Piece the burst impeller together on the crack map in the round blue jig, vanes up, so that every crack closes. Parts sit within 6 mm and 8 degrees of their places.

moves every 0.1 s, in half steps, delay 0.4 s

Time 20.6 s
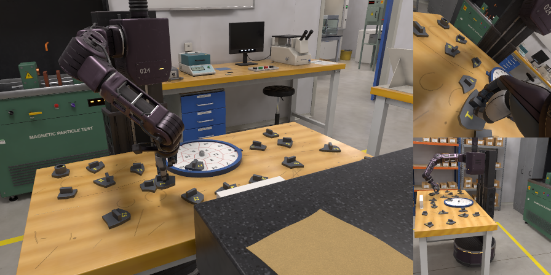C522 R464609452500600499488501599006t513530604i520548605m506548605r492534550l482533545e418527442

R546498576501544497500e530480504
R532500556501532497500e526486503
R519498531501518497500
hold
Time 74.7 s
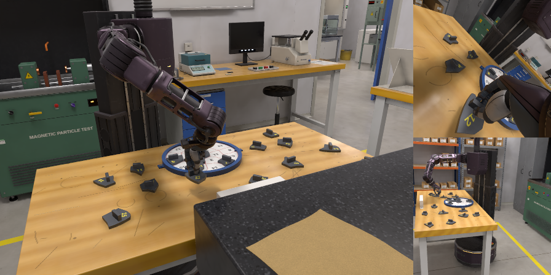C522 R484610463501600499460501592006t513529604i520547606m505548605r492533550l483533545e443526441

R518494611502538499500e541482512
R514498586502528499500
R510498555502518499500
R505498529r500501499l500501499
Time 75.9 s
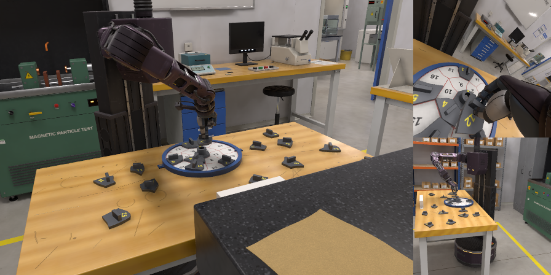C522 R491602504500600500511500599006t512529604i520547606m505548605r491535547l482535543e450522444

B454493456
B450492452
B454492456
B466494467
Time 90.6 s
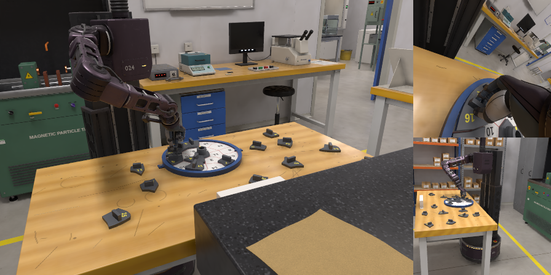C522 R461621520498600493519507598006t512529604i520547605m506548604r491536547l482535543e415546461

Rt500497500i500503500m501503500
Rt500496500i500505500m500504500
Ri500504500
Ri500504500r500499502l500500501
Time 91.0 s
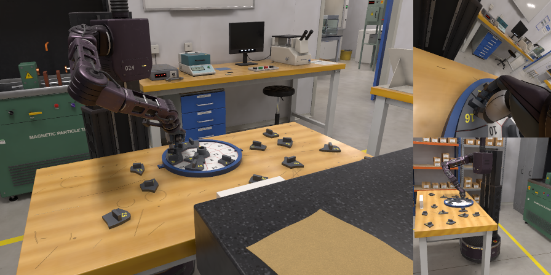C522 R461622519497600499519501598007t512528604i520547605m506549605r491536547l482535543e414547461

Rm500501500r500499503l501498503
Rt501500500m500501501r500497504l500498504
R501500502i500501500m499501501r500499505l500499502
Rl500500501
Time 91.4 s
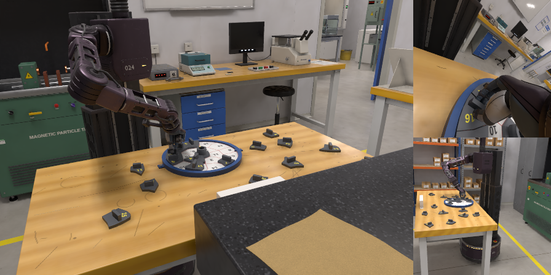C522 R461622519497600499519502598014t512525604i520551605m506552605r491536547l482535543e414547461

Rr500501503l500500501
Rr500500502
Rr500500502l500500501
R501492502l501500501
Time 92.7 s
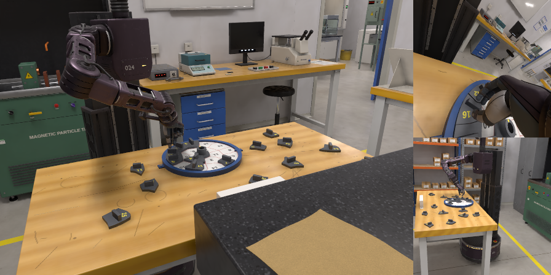C522 R459613512499600499523501597021t513523604i520556605m505556605r492534555l482533550e404541457

R457500364494526487500
R457500364494526487500
R457502365492526488500
R457502365492526488500e454496510
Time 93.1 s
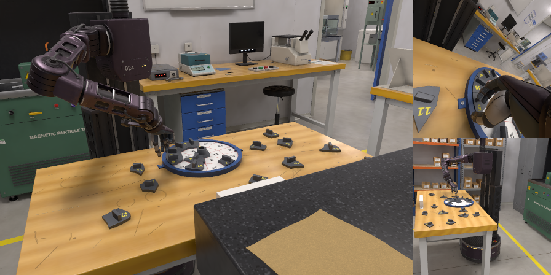C522 R452613489507600497538500593025t513521604i520558605m505558606r492534555l482533550e384538455

R458500363492526488500
R457500365490526489500
R461502373491526491500
R464504389492524493500
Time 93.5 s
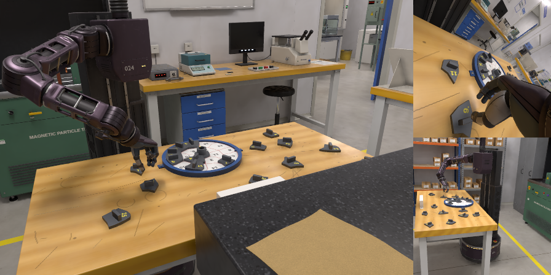C522 R444613462514599491554500584025t513521604i520558605m505558606r492534555l482533550e370538458

R473508413493518494500
R483512440494514496500
R490516465495508498500
R495516485497504499500
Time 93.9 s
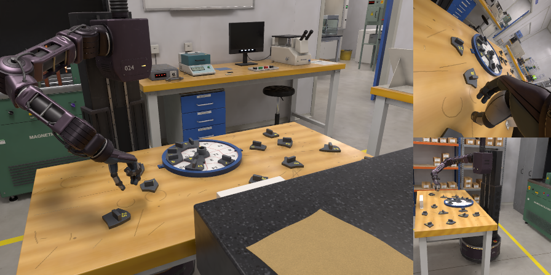C522 R435613435519597484568499574025t513521604i520558605m505558606r492534555l482533550e368540459

R497514495497502499500
R500512500
R501508502
hold
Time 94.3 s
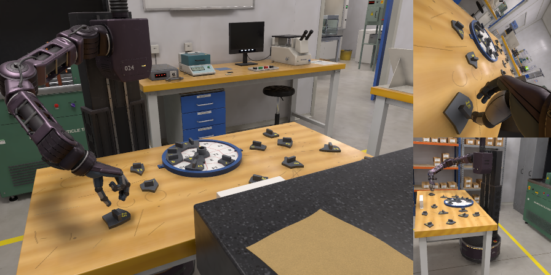C522 R432616424520596479573500568025t513521604i520558605m505558606r492534555l482533550e370543459

hold
hold
R498508501t500503500i500499500m500498499
R498520501t501507499i499497500m500496499r500500499l500500499e511506499
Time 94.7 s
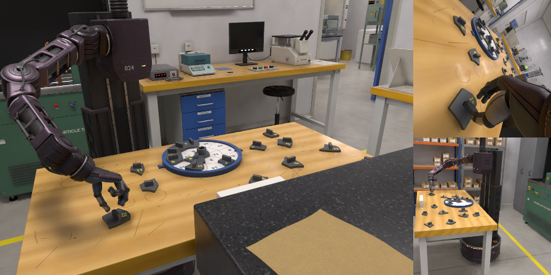C522 R432618423520596478574500567025t513521604i520558605m505558606r492534555l482533550e371544459

R498528501t500505500i500495500m500495500r500499500l501500500
R501526502i500495500r500500501
R499520503t499502500i500495500m500496500r500500501l500500501
R500510504t500503500i500495500m500495500
R499504503t500503500i500495500m500495500
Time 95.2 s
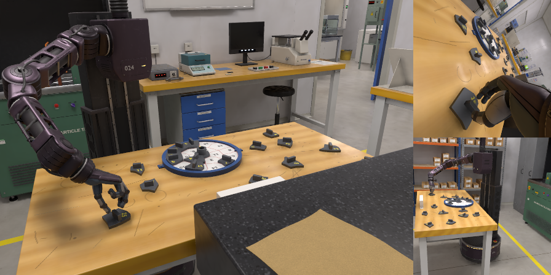C522 R431621423520596478574500567018t513525604i520556605m505555605r492534555l482533550e372545459

R501500502t500503500i500495500m500495500
Rt500504500i500495500m500499500
Rt500502499i500498499m500499499
Rt501507498i499497498m500497498r500500498l501500498
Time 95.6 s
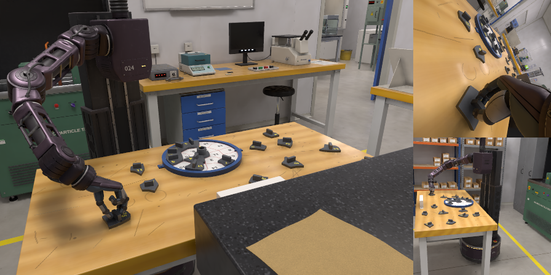C522 R431624423520596478574500567010t513528604i520550605m505550605r492534556l482533550e374547459

Rt501511496i499495497m500494497
Rt501511496r500500497
R501494502500504500500t501511496l500500498
R501482502500508500500t501507498i499497499m500497499r500500498
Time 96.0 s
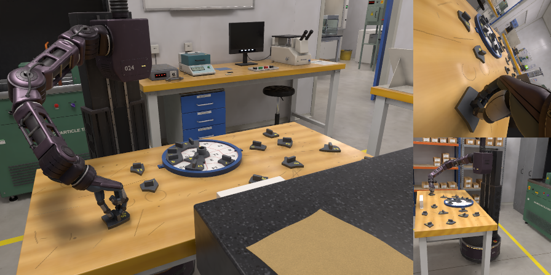C522 R431624423520596478574500567007t513528604i520548605m505548605r492534555l482533550e374547459

R504466509499516503500r500500498l500500498
R513452523499524503500r500500498l501500498
R525444544499534503500t501508498i499496499m499496498r500500498
R537444566500544504500t501509497i499495499m499495498r500500498l500500498e459440501
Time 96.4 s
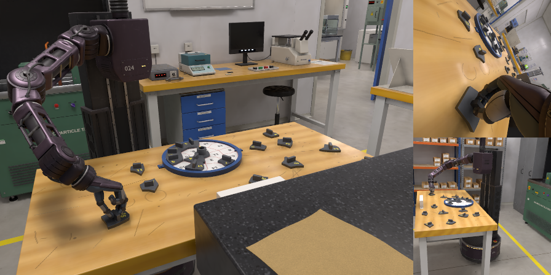C522 R431623423519596478576500566006t513529604i520548605m506548605r492534553l482533547e372546459

R543452575502544504500t501511496i499494498r500500498e482436495
R542468571503538501500r500501498l500500498e502438490
R535484561503530501500m500494498l500501499e519460489
R531492558503526503500i499494498r500501499l500501499e515480493
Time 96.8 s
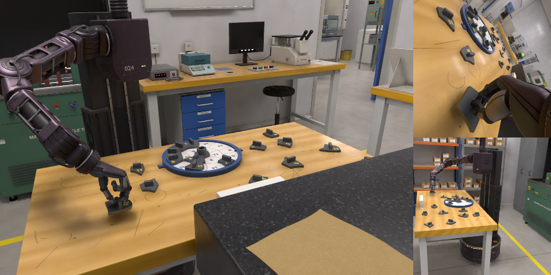C522 R434615428513596474586502552006t513529604i520548605m505548605r492534551l483533546e366540459

R530492559503526503500e508506498
R538496573503532503500e502542504
R550496589503544505500r500501499l500501499e517564503
R562498601503552505500e547568498
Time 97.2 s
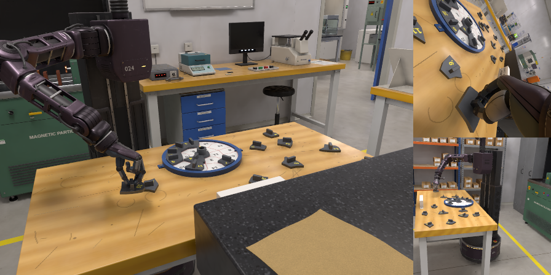C522 R441610440505596473595503530006t513529604i520548605m505548605r492534548l482534544e365529458

R570494609502558504500e582566495
R574496616503562503500e613562496
R572496621503562503500e637562505
R566498615505558502500e657528511
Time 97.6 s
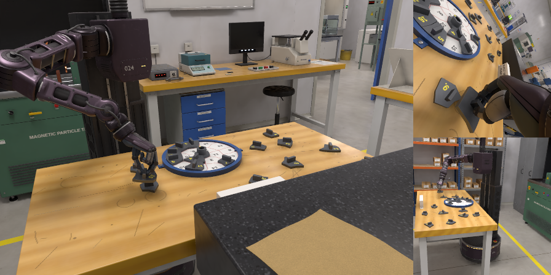C522 R451609458494597476600507502006t513529604i520548605m506547606r492535547l482535543e370538458

R559500603505550502500e681458511
R544500576503542503500e680406518
R531504552502534504500e644410526
R520508533501526502500e595444529
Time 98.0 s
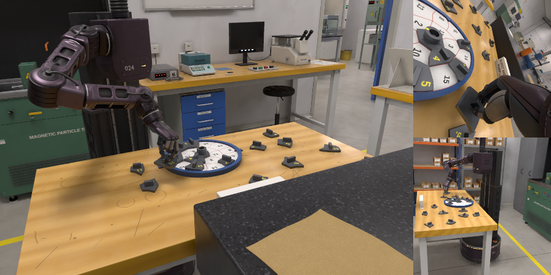C522 R463609478485597482594509468006t513529604i520548605m506547606r492535547l482535543e388547457

R510512522e555476523
R504514514500506500500e531490514
R501512506e514496507
R502508504e511494506
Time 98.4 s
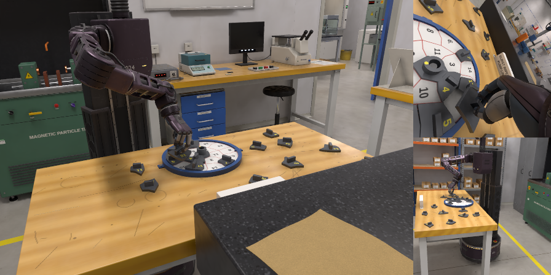C522 R471610492479597489582511444006t513529604i520548605m506547606r492535547l482535543e420536461

R501504502
hold
hold
R501510502496498495500e510502507
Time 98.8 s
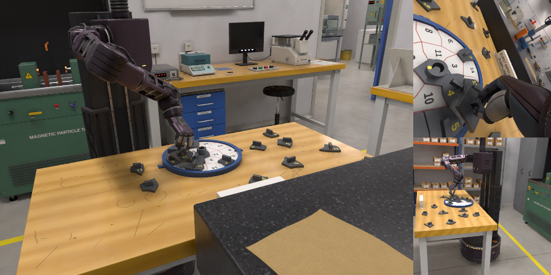C522 R472613494479597490580511441006t513529604i520548605m506547606r492535547l482535543e429532464

R502522504490494492500e522504514
R502526504490494493500t500510497m499494496r499501499e523508516
R501524502e510512508
R501518502e502514504
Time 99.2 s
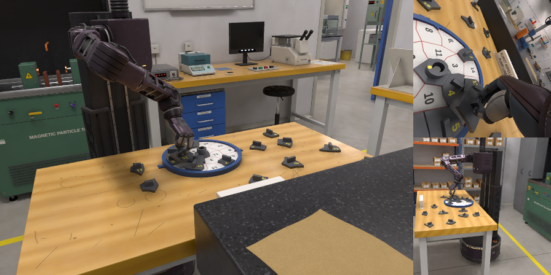C522 R472614494480597489580510441006t513529604i520548605m506547606r492535547l482535543e429532465

R500514500e501508502
R504506498t500512496m500497499
R505502496
R505502497495500498500
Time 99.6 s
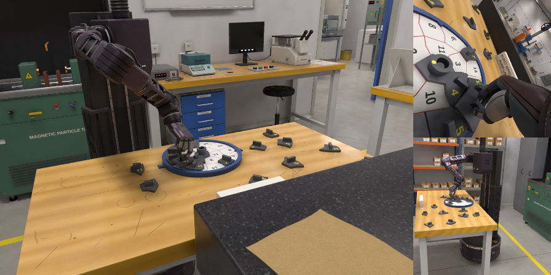C522 R472618494483597484582505443006t513528604i520547605m505546604r491536547l482535542e432534467

R501506502489500496500
R499508507485500496500e539496528
R499510507483500497500i500497499e562476544
R499514507486500498500e565474549
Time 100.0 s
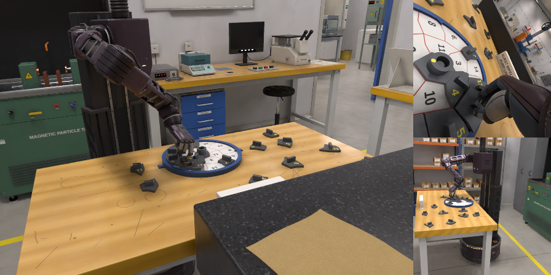C522 R473619493484597483582504443006t513528604i519546605m505546604r491536547l482535542e432535467

R496518506490500498500t501510497i500498499m500498499e552484544
Rt500504499i500499500m500499500
Rt500499500i500502501m500502500
R496514502t500497500i500504501m500504500
